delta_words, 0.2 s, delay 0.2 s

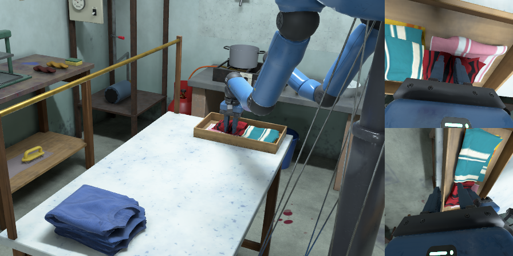R 324 653 1798, -20 95 -22, -9 -24 -97, 41. L 201 733 1722, 1 100 2, -92 0 39, 26. Base. Camera 759, 2 39 92, 100 -5 0

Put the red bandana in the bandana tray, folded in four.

R right 0 L right 6 near 2 tipaway 0 open 16 B500500500
